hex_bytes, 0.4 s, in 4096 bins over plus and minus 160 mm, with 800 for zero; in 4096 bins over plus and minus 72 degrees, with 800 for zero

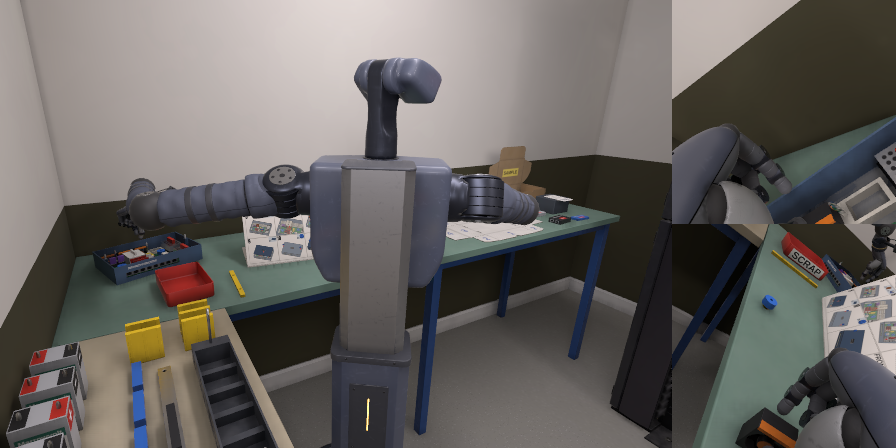R 212 506 1273, -19 98 -5, -95 -19 -26, 17, tips 15 24 125, 15 69 125, 7 44 74, -10 40 66, -22 39 60. L -685 450 1269, -11 99 8, 73 14 -67, 12, tips 15 -28 124, 15 -66 125, 7 -44 74, -10 -40 66, -21 -39 59. Base. Camera 547, 0 31 95, 100 -1 0

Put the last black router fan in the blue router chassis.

800800800800800800F097FF872800810796802800800800800800800800800800800800800800800800DFB800800800800800800800800800800800800800800800800800800
